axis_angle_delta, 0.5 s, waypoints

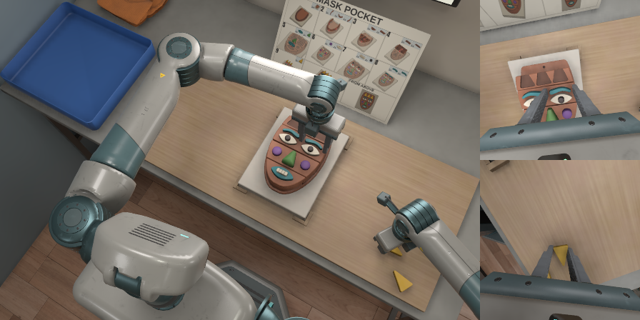R 453 -343 31, 0 0 -100, 84 -54 0, 35. L 595 -38 108, 0 0 -100, -2 -100 0, 63. Base. Camera 66 -211 1264, 30 26 -92, 51 -86 -8

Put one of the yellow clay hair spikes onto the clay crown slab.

right position: 0.1 0.4 1.4; rotation: 0.07 0.13 0.99 1.0; gripper: 2.9
left position: -0.1 0.2 1.6; rotation: 0.18 0.23 0.96 0.5; gripper: 5.8
base: 0.0 0.0 0.0
